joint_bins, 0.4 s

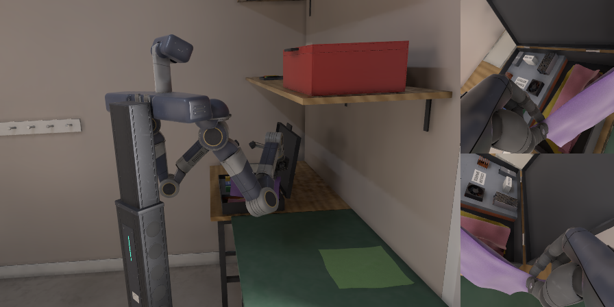R joints 47 35 -57 107 36 -83 2, 500 -152 208, 3 7 -100, 91 41 6, 0, tips 16 40 123, 17 54 124, 7 45 63, -10 43 56, -22 41 51. L joints -32 17 -6 116 -27 -102 39, 427 45 208, 6 -4 -100, -97 -22 -5, 0, tips 16 -40 123, 17 -55 124, 7 -45 63, -10 -43 56, -22 -42 51. Torso joints 664. Base. Camera -736 -1121 721, 68 69 -25, 71 -71 -4

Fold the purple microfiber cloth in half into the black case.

128 128 128 128 128 128 128 0 128 128 128 128 128 128 128 128 128 128 128 128 128 128 128 128 128 128 128 128 128 128 0 128 128 128 128 128 128 128 128 128 128 128 128 128 128 128 128 128 128 138
